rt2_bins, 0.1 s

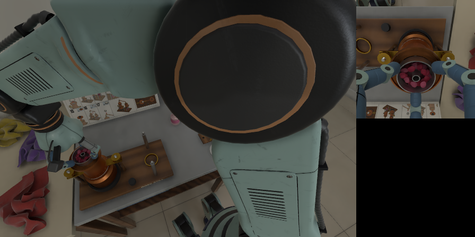R 362 297 210, 1 0 -100, 65 76 1, 51, tips 0 -33 146, 30 17 146, -28 17 146. Base. Camera 43 170 627, 53 -33 -78, -52 -85 0

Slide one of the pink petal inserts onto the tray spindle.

0 128 128 126 128 128 128 190 128 128 128 128 128 128 128 128 128 128 128 128
